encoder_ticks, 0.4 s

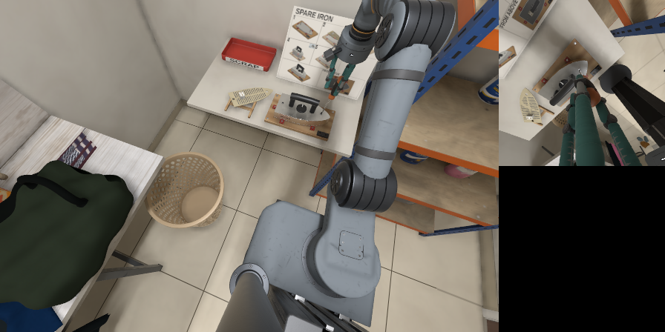R joints -5 -8 41 71 -24 81 -7, 650 104 222, 0 -1 -100, -6 -100 1, 38. Torso joints 849. Base. Camera -5 190 809, 37 15 -92, 36 -93 0
1994,1962,2511,2858,1779,2966,1964,38,849,0,0,2048

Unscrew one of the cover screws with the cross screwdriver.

2058,1876,2518,2848,1783,2972,1345,24,849,0,0,2048
